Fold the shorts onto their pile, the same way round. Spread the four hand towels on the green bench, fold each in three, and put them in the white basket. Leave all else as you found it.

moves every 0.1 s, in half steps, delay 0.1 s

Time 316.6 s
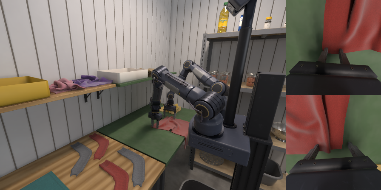C516 R566648558500600500418501558101e603521550 L525648510500600500581500442036e527530460

R492502503501500502507 L486504509
R493502504 L484504508
R494502502 L485504507
R494502502 L487502506
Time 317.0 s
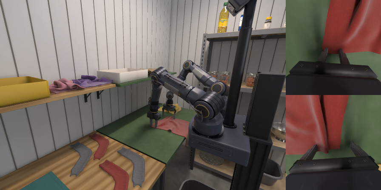C516 R565649559500600500419501558110e603522551 L523648512500600500581500442036e526532460

hold
R498502501 L497504499
hold
hold
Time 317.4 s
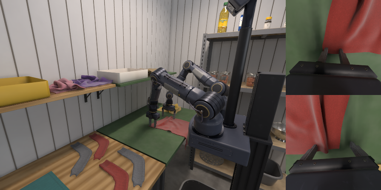C516 R564649559501600499418501558110e603522551 L521648513500600500581500442036e525532460

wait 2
R499494498499500498497
R501486497499500496487
R504476494496500493500
R509470489492500488474
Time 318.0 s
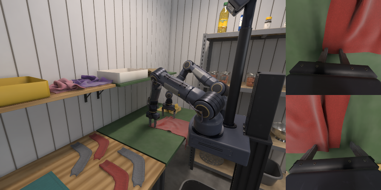C516 R565647559503600498419503558110e603522551 L521648513500600500581500442036e525532460

R520474483487500481500
R526480478484500478477
R525494479485500480500
R516504484488500483500
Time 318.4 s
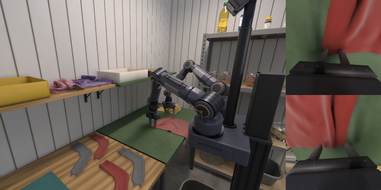C516 R569642556516598489420520557076e604521551 L521648513500600500581500442036e526532460

R509512490
R504514494
R501510497
hold
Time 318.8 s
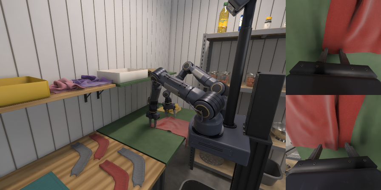C516 R570645554522596485421526556076e603525552 L521648513500600500581500442036e526532460

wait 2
R501500497
hold
R501502497499500498500
hold
R499502498
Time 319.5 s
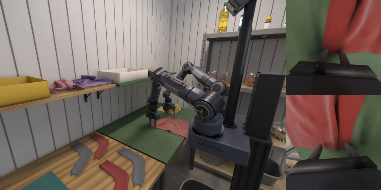C516 R570645554522596485422527556075e602525552 L521648513500600500581500442036e526532460

hold
R501502497
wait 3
R497502499
R492502503
R485502507
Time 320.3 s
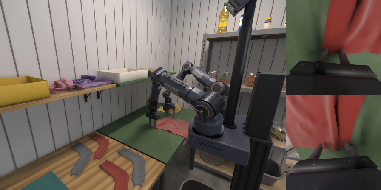C516 R570646554522596485422527556075e602526552 L521648513500600500581500442036e525532460

R484502510
R486502509
R486502509
R484502510
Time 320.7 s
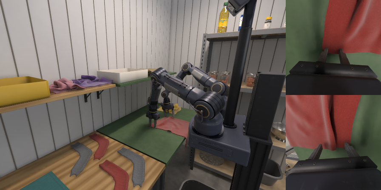C516 R567646556522596485422527556075e601527552 L521648513500600500581500442036e525532460

R486502509
R486502509
R486502509
R484502510
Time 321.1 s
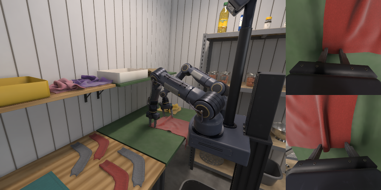C516 R564646559522596485422527556075e600529552 L521648513500600500581500442036e525532460

R486502509
R487502506
hold
hold
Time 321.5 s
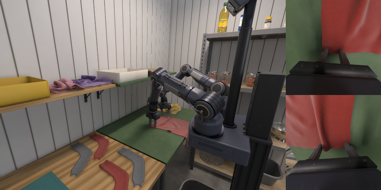C516 R561646561522596485421527556075e598531552 L521648513500600500581500442036e525532460

hold
R497496499500500500494
R494492502500500500490
R491490505501500502490
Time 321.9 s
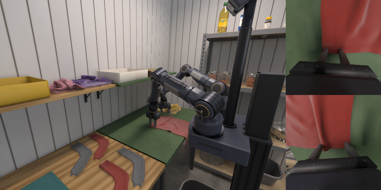C516 R561645561522596485421526556074e598531552 L521648513500600500581500442036e525532460

R487492506502502506490
R484496510508502512490
R484504510513500519472
R490510508517500524500
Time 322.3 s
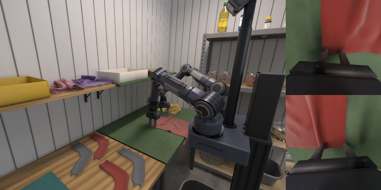C516 R557645563514598490420517557060e599529552 L521648513500600500581500442036e526532460

R495514504516500522500
R497514499515500518500
R499512498508500512500
R501506497504500507500
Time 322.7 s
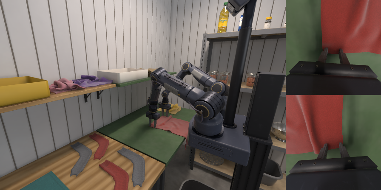C516 R556647564502600499419502558037e601526552 L521648513500600500581500442036e526532460

hold
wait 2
R501500497
R501502497 L499504498
R501506497
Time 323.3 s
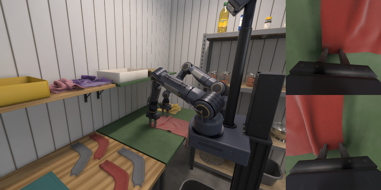C516 R557648564500600500419500558037e601526551 L521648513500600500581500442036e526532460

R501506497
R501506497 L499506498
hold
hold
hold
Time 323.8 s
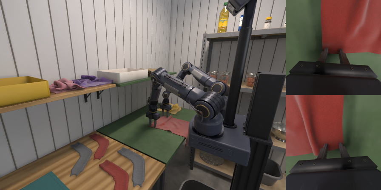C516 R557649564500600500419500558037e601526551 L521648513500600500581500442036e526532460

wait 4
R501506497500500500492 L499504498502500499493
R501504497
hold
L499506498501500502504
R501506497
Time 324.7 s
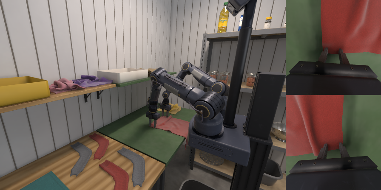C516 R557649564500600500419500558037e601526551 L521648513501600501581500442030e525532460

L501504497
R501504497500500500495 L501504497500500500495
hold
hold
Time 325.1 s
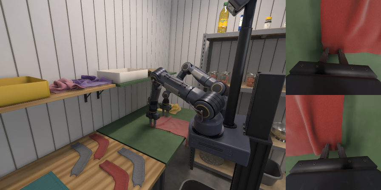C516 R556649564500600500419500558025e601526551 L521648513500600501581500442030e525532460

L501506497
hold
R503506497
R503506497500500500494 L501504497500498500494
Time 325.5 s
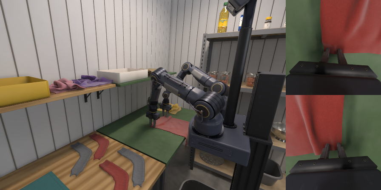C516 R556649564500600500419500558025e601526551 L521648513500600501581500442026e525532460

hold
hold
hold
R501504497 L501506497
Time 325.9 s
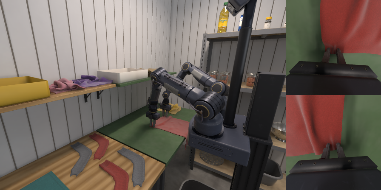C516 R557649564499600500419500559020e601526551 L521648513500600501582500442020e526532460

hold
R501506497500500500494 L501506496500500500494
hold
L501504497
hold
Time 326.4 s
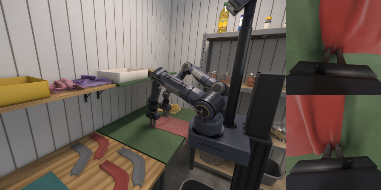C516 R556649564499600500419500559015e601526551 L521648513500600501582501442020e526532460

L499506498
R503504497
R503504497499500498495 L499504498500500500495
hold
R501506497500498500495
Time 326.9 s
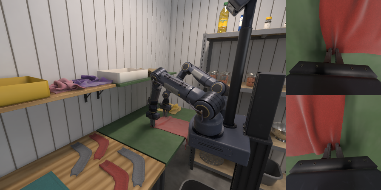C516 R556649564500600500419500559014e601526551 L521648513500600501582500442011e526532460

L501506497
hold
hold
R503504497499500498496 L501504497500500500496
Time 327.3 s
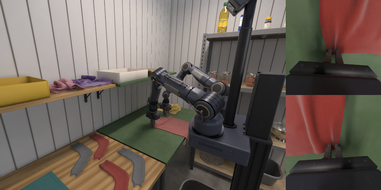C516 R556649564499600500418500558010e601526551 L521648513500600501582500442011e526532460

hold
R503506497 L501506497
hold
hold
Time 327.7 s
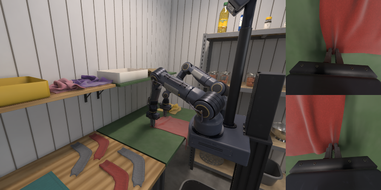C516 R556649564500600500418500558006e601526551 L521648513500600501582500442007e526532460

L499504498
hold
hold
L499506498
L499506498500500500500
hold
L499504498
hold
hold
L499506498
hold
L499504498
hold
hold
hold
L499506498
hold
L499504498
hold
hold
hold
L499506498
R503504497
L499504498
R503506497
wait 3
L499506498
hold
hold
L499504498
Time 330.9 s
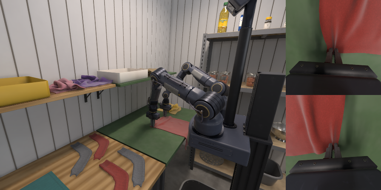C516 R556648564500600500418500558006e601526551 L522648513500600500581500442006e526532460

hold
hold
hold
L499506498
hold
hold
L499504498
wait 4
R503504497 L499506498
hold
R503506497
L499504498
hold
hold
hold
L499506498
hold
L499504498
hold
hold
hold
L499506498
hold
hold
R501494497503500503500 L497494499503500503500
R500480500504500507500 L494482502504500507500
R495464504508500512490 L487464506508500512500
R486450509511500515500 L484450510512500517500
R479448511515500520500 L475446515515500520500
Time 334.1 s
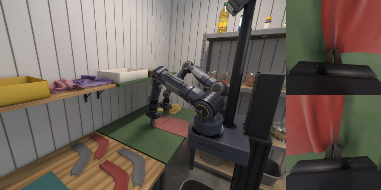C516 R556645565495600503419495558005e602522550 L520645514496600503581505442005e527528460

R472454518516500522500 L468454519515500525500
R469468521518502523500 L465470522515500527500
R468480524519502525500 L466480524518500528500
R462486525520500529500 L462486525520500527500
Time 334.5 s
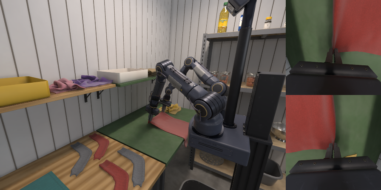C516 R551636568481597514421476557004e603514546 L514636518480597514579525443005e535519461

R458486527520500529500 L460486526520500527500
R456488527520500527500 L458490527520500527500
R457490529519500525500 L458492527519500525500
R459500529514500516500 L459500529512500517500
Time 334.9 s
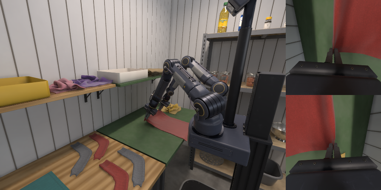C516 R542634574462589527428454552004e593512537 L506634524462588527572547448005e549517468

R460510526506500504500 L461510528504500505500
R462526525499500498500 L462526524499500498500
R468536524497500497500 L467536520499500496500
R475542519497500497500 L472542518497500497500
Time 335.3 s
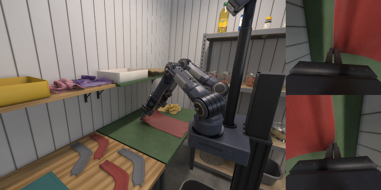C516 R534636580457585531431447549004e587518536 L497636530457585531569553451005e548524472

R478540516 L477542514497500497500
R481534513499500498500 L482536510
R485524507499500498500 L485526507499500498500
R495510504 L493512504
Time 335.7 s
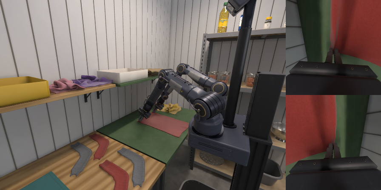C516 R528646585459586529430450551004e589529545 L492646534459586529570550450005e538535471

R499502498
hold
hold
R499498498500500500510 L499496498
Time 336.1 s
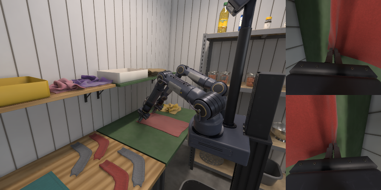C516 R528646585459586529430450550004e588530545 L491646534459587529570550450005e538536471

R497494499500500500511 L500494500502500499510
R496490501 L498492501
R494488502500500500513 L498490501500500500520
R494488502 L496488501
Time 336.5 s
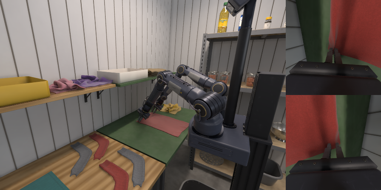C516 R527646585459587529430450551015e589530545 L491646535459587529571550450005e537536471

R496488499500500500510 L496488501500500500530
R496488499 L496488501
R496488501502500499505 L496488501502500499509
R496490501 L496490501
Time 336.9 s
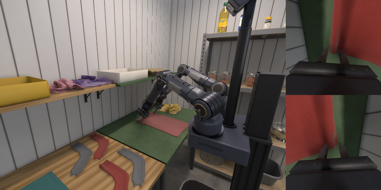C516 R526643586459587529430450551040e591529546 L490643536459587529571550450040e536535470

R496492499 L498492501
L500494500
hold
hold
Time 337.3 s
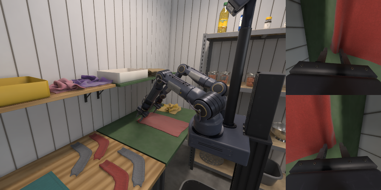C516 R525642586460587529430450550040e591529546 L489642536460587529571550450040e536534469

hold
R501492497 L501492497
R503484497497498499500 L503486495
R503474497 L504476494497500499500
R505470496 L504472494
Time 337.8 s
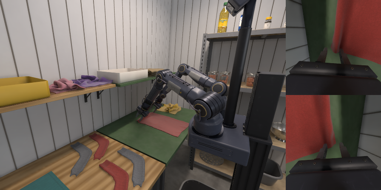C516 R525641586460587529429451550040e592528547 L489641536460587529571550450040e536533469

R503472495499500498500 L501472496
R503480495 L503480497
R501488497
L501496497
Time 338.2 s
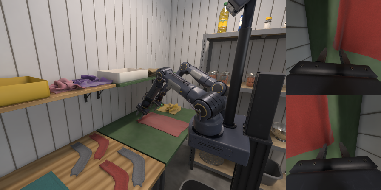C516 R526636586461588528428452551040e596525548 L490636536460587528571549449040e535530467

hold
R501498497
hold
hold
R514494487497500497500 L513492489497500497500
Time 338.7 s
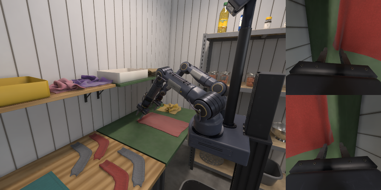C516 R526636586461588528428452551040e596525548 L490636535460587528571549449040e535529467

R530490475496502493500 L526488478495500491500
R547484463493502492500 L543484464492502490500
R557482451492502488500 L554482454492502488500
R567484448489502487500 L562482452490502484500
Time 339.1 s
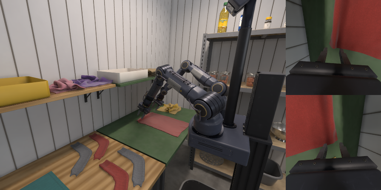C516 R531634582464590525427456553040e598520547 L495634532464590525573544447040e535525465

R568486445489502485500 L563486449488502483500
R571488447487502481500 L565490449485502482500
R568490445487502481500 L566490450485502482500
R571490447485502482500 L565490449485500482500
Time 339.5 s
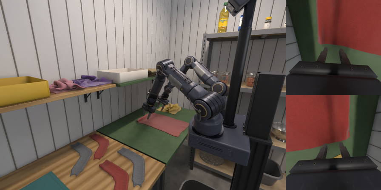C516 R545631571474595519424468557040e604512545 L508631522475595518576531443040e534517459

R567492448485502482500 L562490452488500483500
R555494458489502485500 L552494461490502484500
R540496469492500490500 L537496471492502490500
R521496482 L520498483496500495500
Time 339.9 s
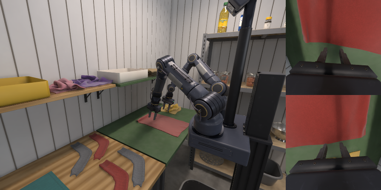C516 R560630561487599509422484560040e611507544 L521629512488599510579515440040e533513454

hold
hold
hold
hold
